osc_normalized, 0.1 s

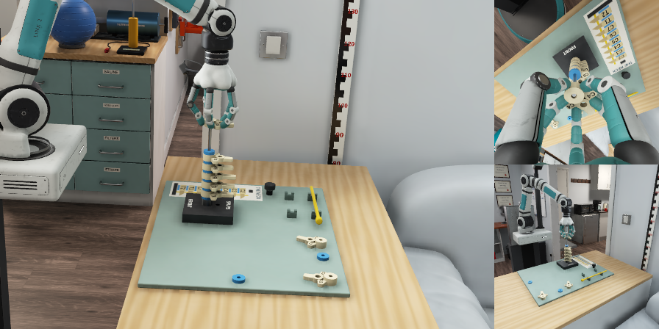R 490 185 269, 0 0 -100, 100 6 0, 43, tips 0 -29 146, 22 -8 146, 18 24 146, -17 23 146, -20 -7 147. Base. Camera 529 -1547 802, 3 94 -35, 100 -1 6

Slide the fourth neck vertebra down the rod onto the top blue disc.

[0.001, -0.001, -0.009, 0.000, 0.000, 0.000, 0.64, 0.000, 0.000, 0.000, 0.000, 0.000, 0.000, 0.000, 0.000, 0.000, 0.000, 0.000, 0.000, 0.000, 0.000, 0.000, 0.000, 0.000, 0.000]
